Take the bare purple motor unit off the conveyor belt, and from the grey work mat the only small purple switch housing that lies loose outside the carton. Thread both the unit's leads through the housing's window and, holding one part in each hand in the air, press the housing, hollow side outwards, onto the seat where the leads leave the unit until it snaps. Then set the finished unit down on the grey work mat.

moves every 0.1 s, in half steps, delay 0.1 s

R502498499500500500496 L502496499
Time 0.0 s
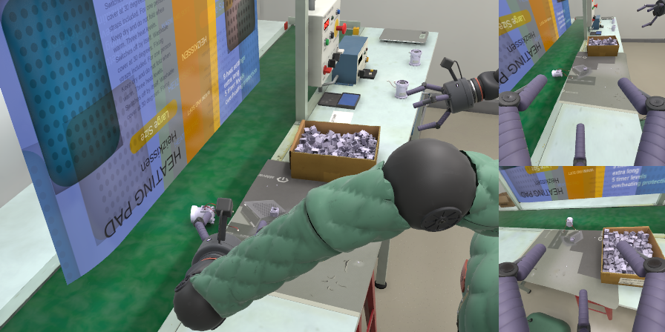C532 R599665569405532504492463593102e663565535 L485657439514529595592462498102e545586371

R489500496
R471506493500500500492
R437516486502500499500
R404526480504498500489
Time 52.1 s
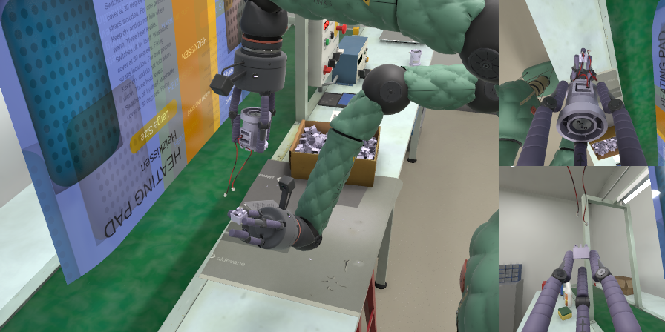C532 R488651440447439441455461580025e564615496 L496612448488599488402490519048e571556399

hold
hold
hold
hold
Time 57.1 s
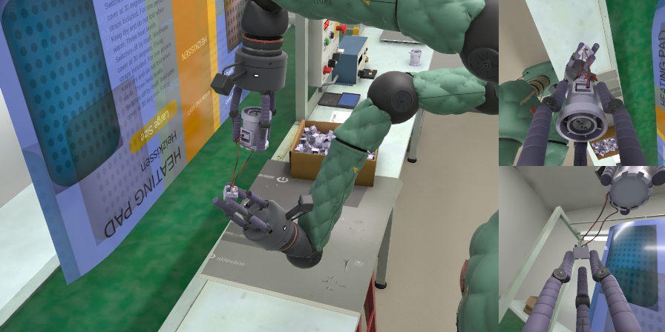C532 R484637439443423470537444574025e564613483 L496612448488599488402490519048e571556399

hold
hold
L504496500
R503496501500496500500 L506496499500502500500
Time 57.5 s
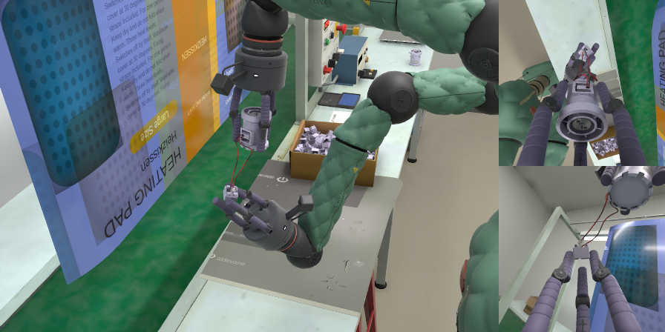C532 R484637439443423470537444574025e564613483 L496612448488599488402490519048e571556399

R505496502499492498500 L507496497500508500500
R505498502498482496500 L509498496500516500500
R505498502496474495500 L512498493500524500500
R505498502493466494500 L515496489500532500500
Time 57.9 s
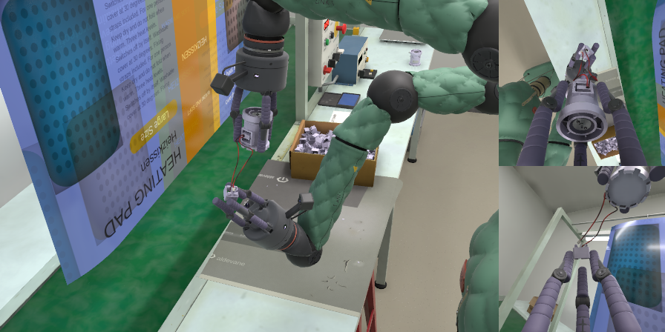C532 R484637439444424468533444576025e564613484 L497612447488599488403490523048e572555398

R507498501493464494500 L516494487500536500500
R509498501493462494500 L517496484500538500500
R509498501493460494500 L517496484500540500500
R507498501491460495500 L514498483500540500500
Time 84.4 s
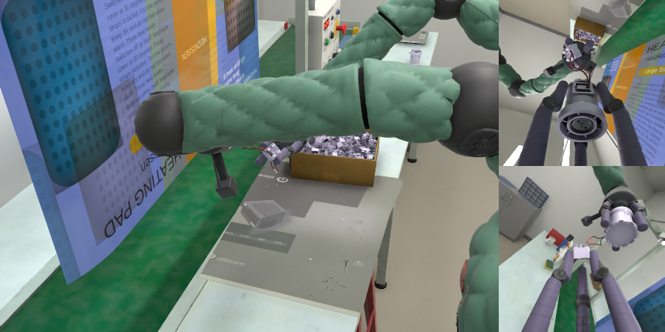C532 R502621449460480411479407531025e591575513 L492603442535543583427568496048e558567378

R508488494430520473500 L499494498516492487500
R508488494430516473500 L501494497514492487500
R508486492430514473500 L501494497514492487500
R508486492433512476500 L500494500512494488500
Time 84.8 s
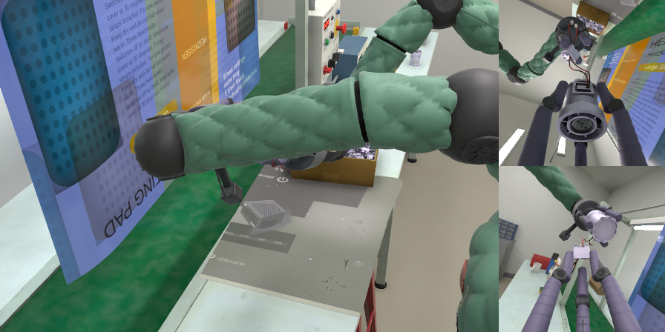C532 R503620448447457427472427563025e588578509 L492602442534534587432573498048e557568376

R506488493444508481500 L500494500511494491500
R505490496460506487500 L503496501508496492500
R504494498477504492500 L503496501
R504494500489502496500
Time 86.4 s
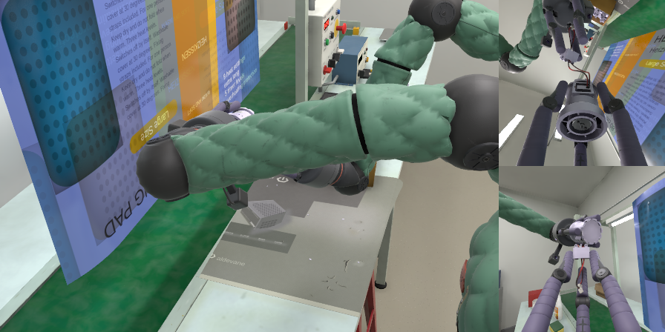C532 R504618446436441450469460586025e584580501 L491602441533526591437578501048e557569375

hold
hold
R501498502501500502500 L504496500504498505500
R497498503 L506496499510496509500
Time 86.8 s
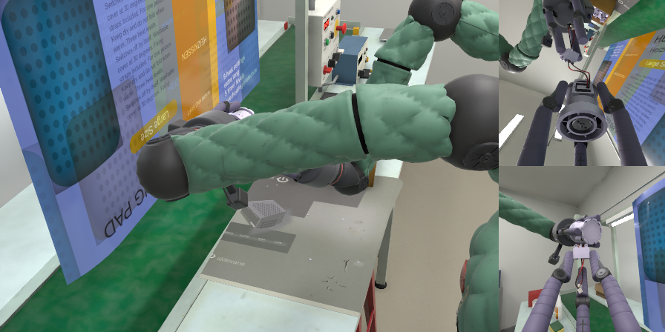C532 R504618446436441450469460586025e584580501 L491602441533526591437577501048e557569375

R493498503506498504500 L507494497520494517500
R489496505509498507500 L507494497527494523500
R485496504513496510500 L508494494534494529500
R482496503515496511500 L508494494535494531500
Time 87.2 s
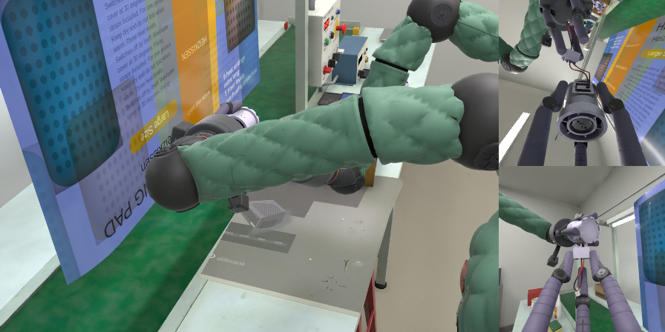C532 R502618446438442448469457585025e583581501 L492602441529519594431572507048e559568374

R482496503516496513500 L508496494532496530500
R482496503516496513500 L509496496526496526500
R482496503517496514500 L508498499520494522500
R480496504519496514500 L506496499517490519500
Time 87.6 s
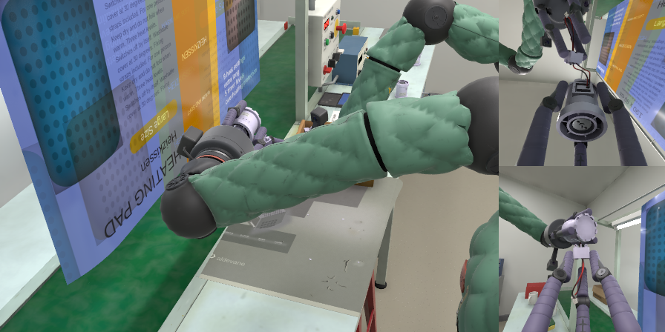C532 R499618447443442442471448580025e582583503 L493602440524505597420557517048e560568371

R476498506520496515500 L506496499512480519500
R475500507520494517500 L506498499510472518500e533474486
R470500506521494519500 L507496501506464515500
R469498504521494519500 L503498503506458513500
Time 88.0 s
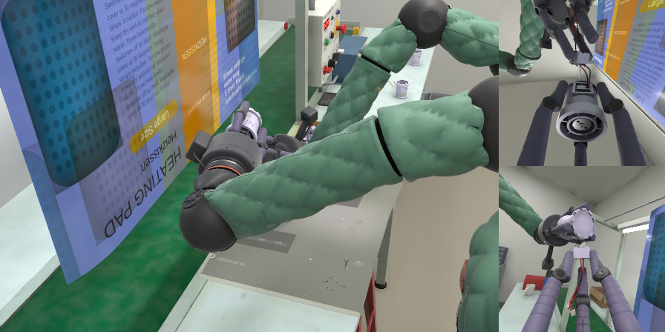C532 R494618448449445434474437573025e580585505 L493602439514499599413547513048e564566370

R468498501521494519500 L502496504504454509500
R471500499520494517500 L503498503503454507500
R478500499514496513500 L503496503500462504500
R487498499511498511500 L503498503499474503500
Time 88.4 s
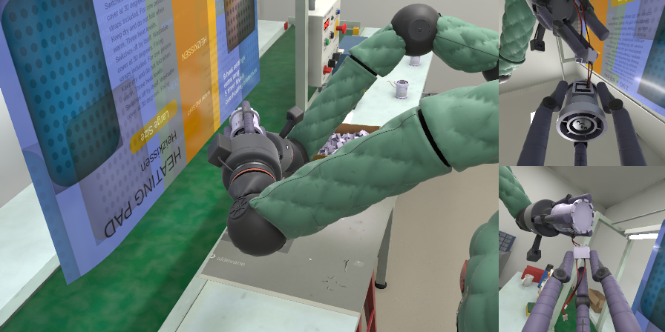C532 R488618448458448425478426563025e577589506 L493602440490496599409541492048e575560368

R493498499 L503496503498486501500
hold
L503496501500498500500
hold
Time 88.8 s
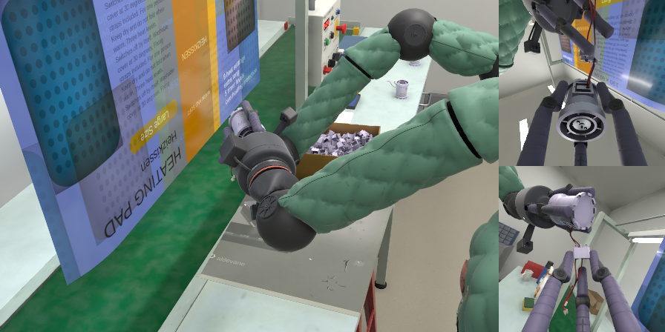C532 R486619447461450422481422559025e575591506 L493602440478496597410540481048e580558367

hold
hold
hold
hold
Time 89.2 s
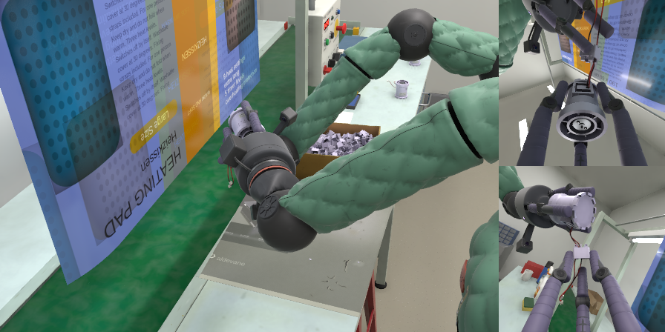C532 R486619447461450422481422559025e575591506 L493602440478496597410540481048e580558367

hold
hold
hold
hold
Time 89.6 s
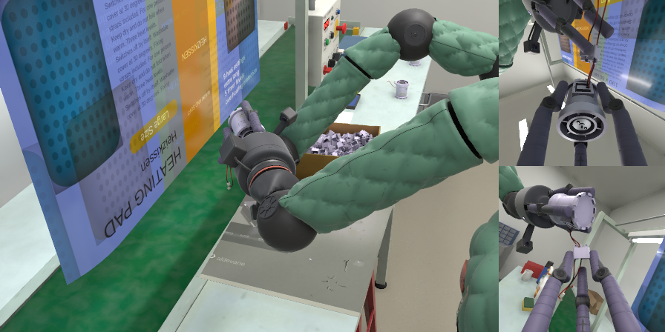C532 R486619447461450422481422559025e575591506 L493602440478496597410540481048e580558367

hold
hold
hold
hold
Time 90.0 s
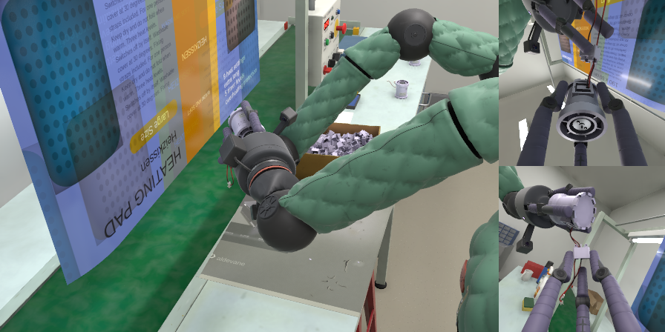C532 R486619447461450422481422559025e575591506 L493602440478496597410540481048e580558367

hold
hold
hold
hold
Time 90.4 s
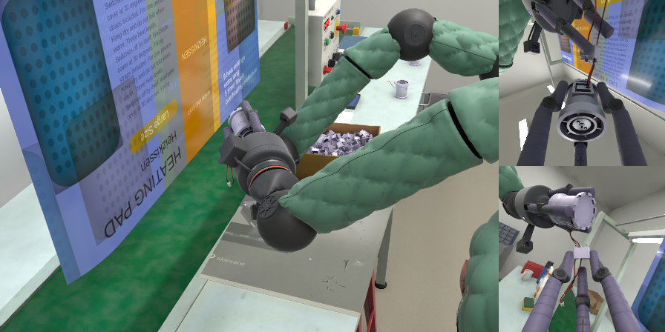C532 R486619447461450422481422559025e575591506 L493602440478496597410540481048e580558367

hold
hold
hold
hold
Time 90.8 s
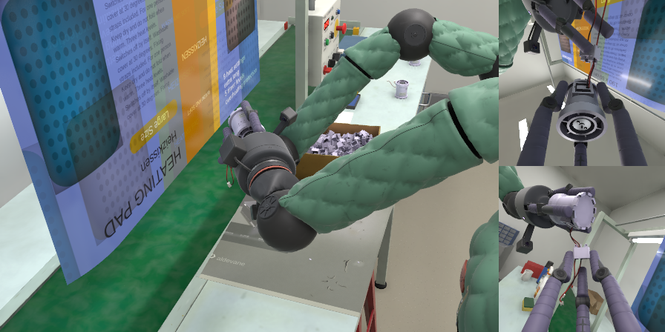C532 R486619447461450422481422559025e575591506 L493602440478496597410540481048e580558367

R504496500501500502500 L503498503500498500500
R504496498503500503500 L503498503500496500500
R505496496504500505500 L503496503500490500500
R505496491504500505500 L503496501500486500500
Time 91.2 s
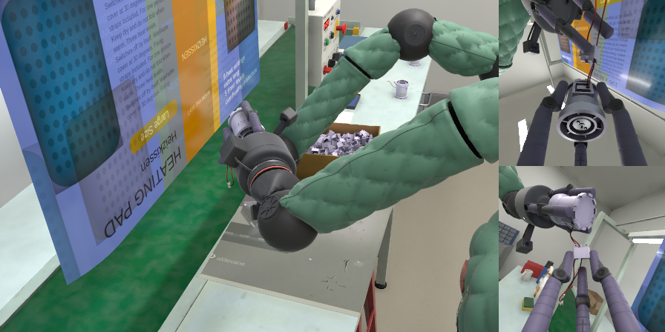C532 R486619447461450422482421559025e575591506 L493602440477496597411540480048e581558367

R508496488504502505500 L503494501500482500500
R510496487504502505500 L501496502499480498500
R510496487 L501496502501478497500
R511496489501502502500 L502498504501476497500
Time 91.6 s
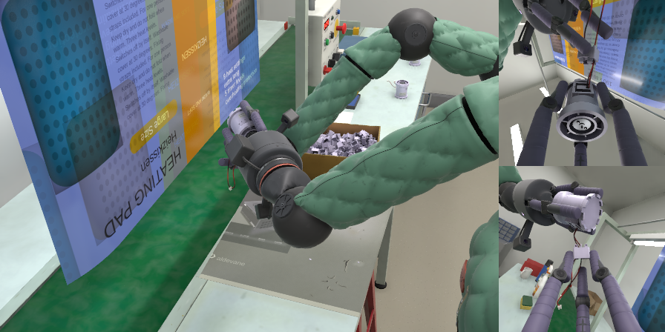C532 R487619445462452421484419557025e575591505 L493602440468496595413540472048e585556367

R511496489494504496500 L503498503500476496500
R512494488485504491500 L501496502502474495500
R517494484470504480500 L500494500501472493500
R518492481458506472500 L498496501502472490500
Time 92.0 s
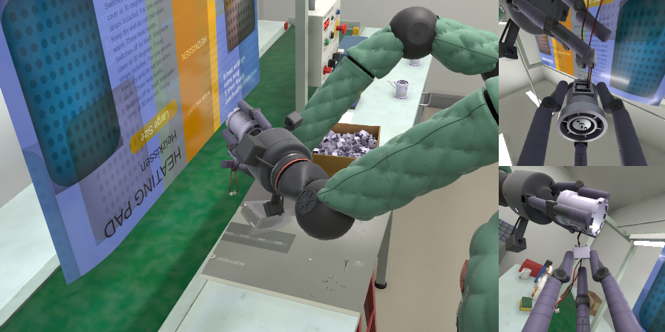C532 R488618443460450423484421559025e576590504 L492602440455496589418543461048e590555368

R521490482446506465500 L499496503502472488500
R522488484442506462500 L498496501503472488500
R519490488448504466500 L501496502502478490500
R514492492461502475500 L503498501503484492500
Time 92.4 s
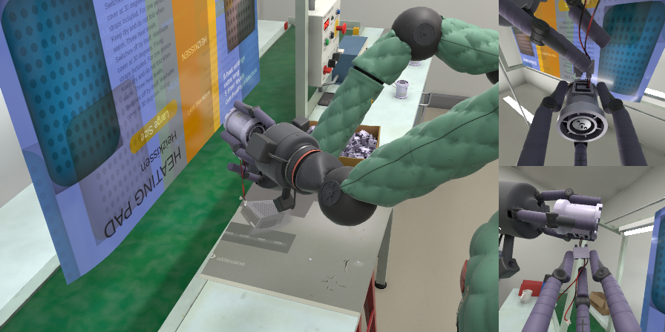C532 R491617440448440440474444579025e576588498 L491601440441498581429548449048e596553368

R509494496477502486500
hold
hold
hold
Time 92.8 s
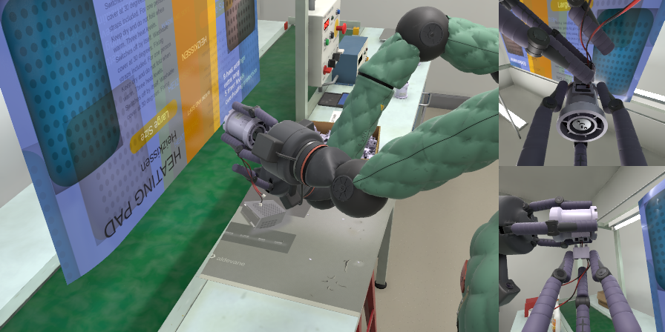C532 R492617439440436451469462587025e577587493 L491602440435499576434551445048e598553368

R503496501
hold
hold
hold
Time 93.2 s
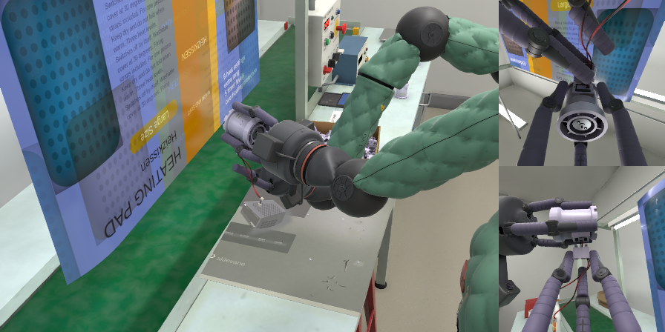C532 R492617438440436452469462587025e577587493 L491602440435499576434551445048e599553368

hold
hold
hold
hold
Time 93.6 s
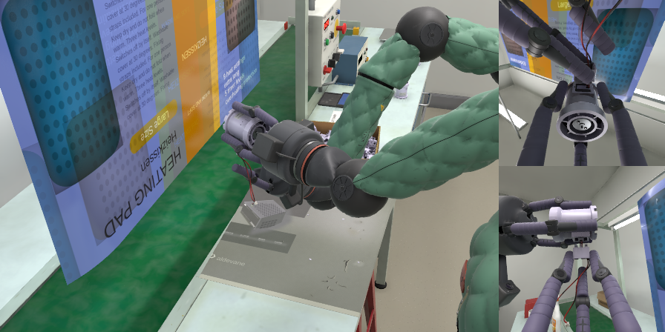C532 R492617438440436452469462587025e577587493 L491602440435499576434551445048e599553368

hold
hold
hold
hold
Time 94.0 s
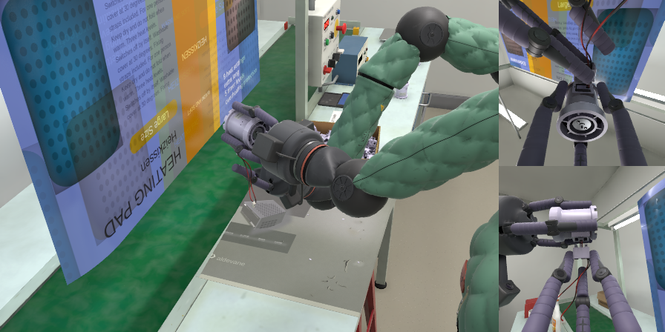C532 R492617438440436452469462587025e577587493 L491602440435499576434551445048e598553368

hold
hold
hold
hold
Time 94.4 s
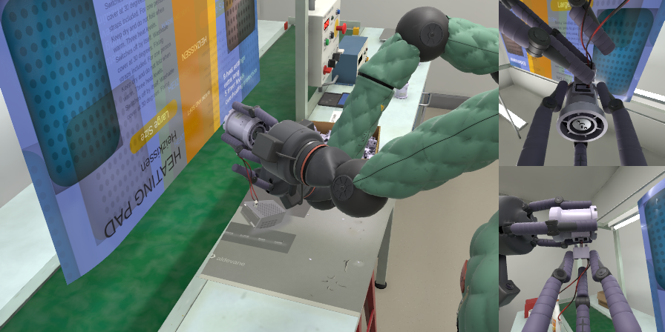C532 R492617438440436452469462587025e577587493 L491602440435499576434551445048e598553368

hold
hold
hold
hold
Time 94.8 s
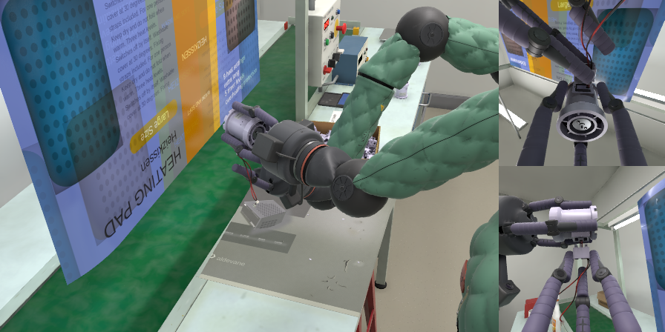C532 R492617438440436452469462587025e577587493 L491602440435499576434551445048e598553368

hold
hold
hold
hold
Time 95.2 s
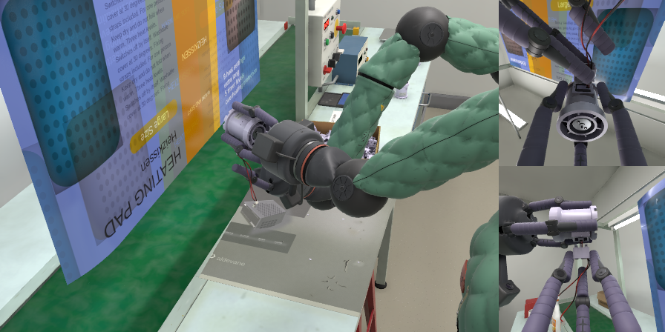C532 R492617438440436452469462587025e577587493 L491602440435499576434551445048e598553368

hold
hold
hold
R503492503
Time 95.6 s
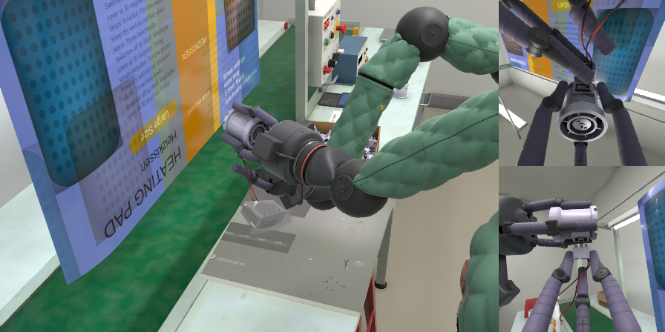C532 R492617438440436452469462587025e577587493 L491602440435499576434551445048e598553368

R503488503502498499500
hold
R504490500
hold
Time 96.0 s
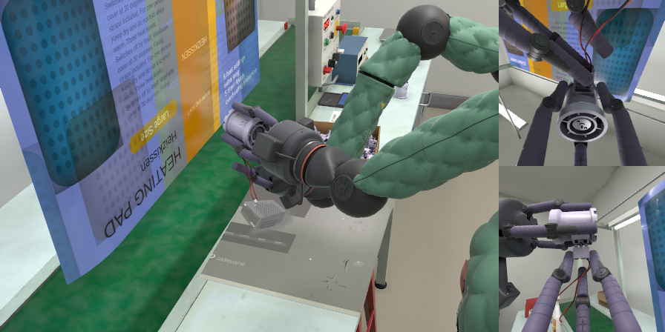C532 R492616439440437451469462587025e577586493 L491602440435499576434551445048e598553368

R503494501
hold
hold
hold
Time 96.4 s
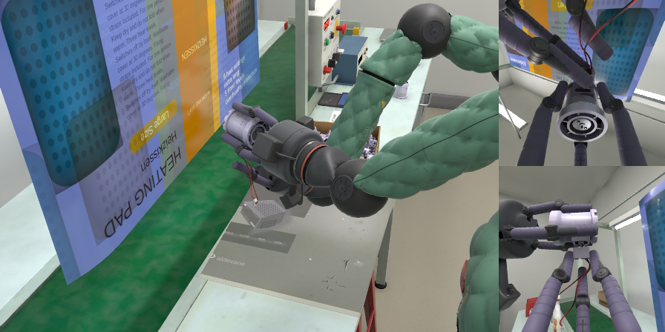C532 R492615439440437451469462587025e578585494 L491602440435499576434551445048e598553368

hold
R504496500
hold
hold
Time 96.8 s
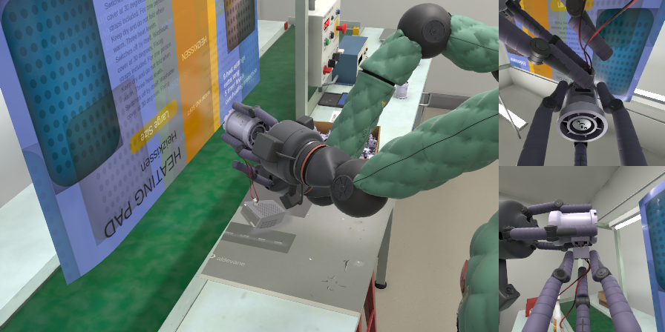C532 R492615439440437451469462587025e578585494 L491602440435499576434551445048e598553368

hold
hold
hold
hold
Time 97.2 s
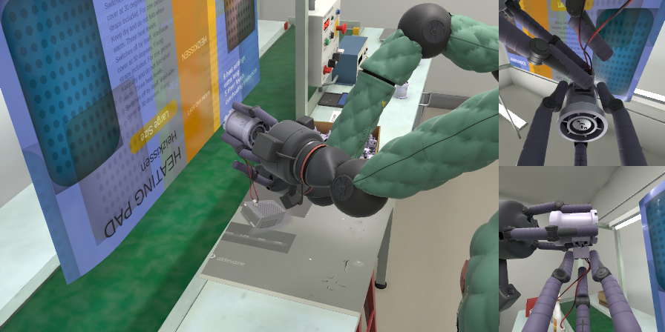C532 R492615439440437451469462587025e578585494 L491602440435499576434551445048e598553368

hold
R503496501501502502500
R503494501
R503492501
